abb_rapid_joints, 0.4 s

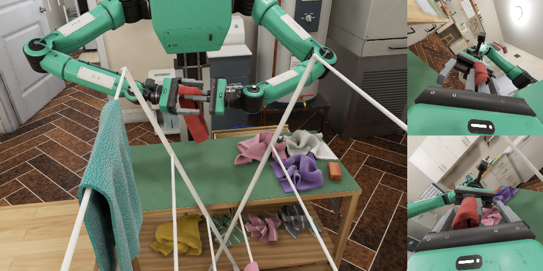R joints 68 50 -97 114 28 15 69, 518 -17 1073, 22 97 -6, 82 -21 -53, 101. L joints 54 34 -74 96 -22 44 -49, 516 -48 1084, -21 -97 6, -62 19 76, 4. Torso joints 739. Base. Camera 1498 -81 1531, -85 7 -53, 10 99 -4
T_ROB_R: MoveAbsJ [67.6,49.9,-96.7,114.2,27.6,14.7,69.3], vmax, fine, tool0;
T_ROB_R: g_MoveTo 101.0;
T_ROB_L: MoveAbsJ [53.8,34.4,-74.4,96.1,-21.5,44.5,-48.5], vmax, fine, tool0;
T_ROB_L: g_MoveTo 3.7;
Set_torso [739.3];
Set_base [0.0,0.0,0.0];

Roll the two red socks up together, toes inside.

T_ROB_R: MoveAbsJ [64.3,50.0,-92.7,114.1,18.5,14.0,56.0], vmax, fine, tool0;
T_ROB_R: g_MoveTo 96.0;
T_ROB_L: MoveAbsJ [53.8,34.4,-74.4,96.1,-21.5,44.5,-48.4], vmax, fine, tool0;
T_ROB_L: g_MoveTo 0.0;
